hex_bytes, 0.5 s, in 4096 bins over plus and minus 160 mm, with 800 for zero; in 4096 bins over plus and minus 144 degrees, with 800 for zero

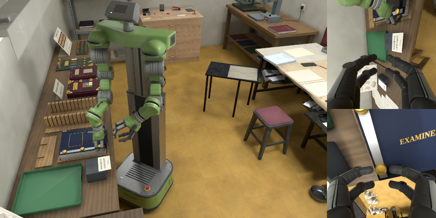R -397 1161 1210, 5 100 0, 2 0 100, 31, tips 19 -24 131, 18 23 131, -18 23 130, -18 -24 131. L -252 930 1050, -73 67 -13, 66 75 12, 20, tips 18 18 147, 18 -18 146, -18 -18 146, -18 18 147. Base. Camera 1208, -1 58 81, 100 1 0

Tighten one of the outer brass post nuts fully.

81686F8037EA7FF64DC0B800800800800800800800800800800800800800800800800800800D81800800800800800800800800800800800800800800800
